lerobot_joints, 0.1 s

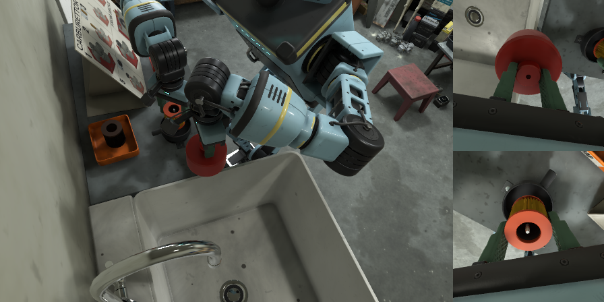R joints 138 8 -91 88 -76 92 -129, 484 31 102, -1 0 -100, 49 -87 0, 57. L joints 147 42 -87 94 109 -106 36, 516 226 203, -1 0 -100, -34 -94 0, 33. Torso joints 299. Base. Camera 781 568 878, -37 -38 -85, -78 62 6
{"right_j1.pos": 138.2, "right_j2.pos": 7.7, "right_j3.pos": -90.8, "right_j4.pos": 88.1, "right_j5.pos": -75.7, "right_j6.pos": 91.6, "right_j7.pos": -129.1, "right_grip.pos": 52, "left_j1.pos": 146.5, "left_j2.pos": 41.8, "left_j3.pos": -87.3, "left_j4.pos": 94.4, "left_j5.pos": 109.0, "left_j6.pos": -106.2, "left_j7.pos": 35.9, "left_grip.pos": 30, "t1.pos": 299.0, "forward.pos": 0.0, "left.pos": 0.0, "turn_left.pos": 0.0}

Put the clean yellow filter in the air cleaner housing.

{"right_j1.pos": 137.3, "right_j2.pos": 7.9, "right_j3.pos": -92.9, "right_j4.pos": 89.2, "right_j5.pos": -76.5, "right_j6.pos": 89.2, "right_j7.pos": -128.7, "right_grip.pos": 47, "left_j1.pos": 146.7, "left_j2.pos": 41.8, "left_j3.pos": -87.2, "left_j4.pos": 94.4, "left_j5.pos": 109.1, "left_j6.pos": -106.3, "left_j7.pos": 35.9, "left_grip.pos": 0, "t1.pos": 298.1, "forward.pos": 0.0, "left.pos": 0.0, "turn_left.pos": 0.0}
